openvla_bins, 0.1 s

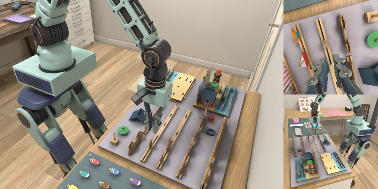R 38 110 783, -1 80 60, -89 -29 36, 13. Base. Camera 662, 1 -80 -60

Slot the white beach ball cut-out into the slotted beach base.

127 135 127 128 128 128 24 128 128 128
